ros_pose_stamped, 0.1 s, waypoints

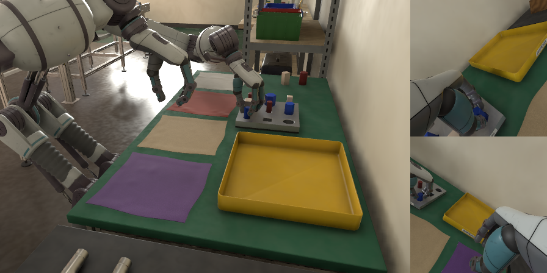R 578 -299 1012, 0 1 -100, 100 0 0, 33, tips 21 32 153, 30 84 154, 6 85 155. L 745 12 861, 3 -4 -100, -91 42 -5, 10, tips 22 -41 153, 30 -75 155, 5 -68 155. Base. Camera 840 -1034 1303, -20 86 -47, 97 23 0
right_pose: {position: {x: 0.5776, y: -0.2990, z: 1.0118}, orientation: {x: -0.707, y: -0.708, z: -0.001, w: 0.004}}
right_gripper: {position: 0.0326}
right_thumb: {thumb_x: 0.0212, thumb_y: 0.0317, thumb_z: 0.1533}
right_index: {index_x: 0.0303, index_y: 0.0845, index_z: 0.1545}
right_middle: {middle_x: 0.0058, middle_y: 0.0848, middle_z: 0.1545}
left_pose: {position: {x: 0.7453, y: 0.0125, z: 0.8609}, orientation: {x: -0.540, y: 0.841, z: -0.027, w: 0.002}}
left_gripper: {position: 0.0102}
left_thumb: {thumb_x: 0.0216, thumb_y: -0.0409, thumb_z: 0.1533}
left_index: {index_x: 0.0305, index_y: -0.0750, index_z: 0.1552}
left_middle: {middle_x: 0.0053, middle_y: -0.0678, middle_z: 0.1546}
base: {forward: 0.0000, left: 0.0000, turn_left: 0.000}

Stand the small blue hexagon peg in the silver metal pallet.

right_pose: {position: {x: 0.5783, y: -0.2993, z: 1.0121}, orientation: {x: -0.703, y: -0.711, z: -0.002, w: 0.004}}
right_gripper: {position: 0.0324}
right_thumb: {thumb_x: 0.0210, thumb_y: 0.0318, thumb_z: 0.1533}
right_index: {index_x: 0.0302, index_y: 0.0852, index_z: 0.1544}
right_middle: {middle_x: 0.0058, middle_y: 0.0853, middle_z: 0.1545}
left_pose: {position: {x: 0.7455, y: 0.0125, z: 0.8605}, orientation: {x: -0.540, y: 0.841, z: -0.027, w: 0.003}}
left_gripper: {position: 0.0000}
left_thumb: {thumb_x: 0.0231, thumb_y: -0.0468, thumb_z: 0.1513}
left_index: {index_x: 0.0300, index_y: -0.0695, index_z: 0.1532}
left_middle: {middle_x: 0.0060, middle_y: -0.0659, middle_z: 0.1537}
base: {forward: 0.0005, left: 0.0004, turn_left: -0.001}
